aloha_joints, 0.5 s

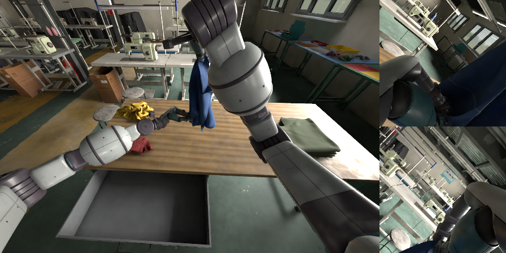R joints 79 13 -34 122 1 -108 24, 729 -43 1321, 54 -18 -83, 84 12 52, 0, tips 22 43 153, 31 61 154, 5 61 153. L joints 64 46 -63 101 104 -9 37, 732 1 997, -4 -98 -20, -100 4 0, 0, tips 20 -46 153, 31 -61 155, 5 -62 153. Torso joints 500. Base. Head 0 45. Camera 184 0 1471, 71 0 -71, 0 -100 0
[1.117, 0.805, -1.102, 1.764, 1.808, -0.153, 0.646, 0.00, 0.020, -0.046, 0.153, 0.031, -0.061, 0.155, 0.005, -0.062, 0.153, 1.385, 0.223, -0.596, 2.122, 0.019, -1.885, 0.427, 0.00, 0.022, 0.043, 0.153, 0.031, 0.061, 0.154, 0.005, 0.061, 0.153, 0.500, 0.000, 0.000, 0.000, 0.000, 0.786]

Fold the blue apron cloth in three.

[1.090, 0.792, -1.075, 1.759, 1.866, -0.148, 0.586, 0.00, 0.026, -0.084, 0.136, 0.028, -0.036, 0.142, 0.007, -0.052, 0.148, 1.386, 0.219, -0.601, 2.120, 0.015, -1.878, 0.434, 0.00, 0.026, 0.080, 0.137, 0.028, 0.037, 0.142, 0.007, 0.052, 0.148, 0.500, 0.000, 0.000, 0.000, 0.000, 0.786]
